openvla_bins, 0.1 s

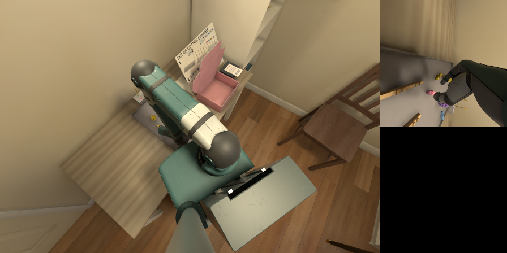R -144 7 976, 5 -27 96, -100 -7 3, 15, tips 15 26 124, 15 68 126, 7 44 74. Base. Head -30 66. Camera 943, 0 -41 -91

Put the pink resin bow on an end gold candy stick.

129 125 133 128 129 130 38 128 128 128 128 128 128 128 128 128 128 128 128 128 128
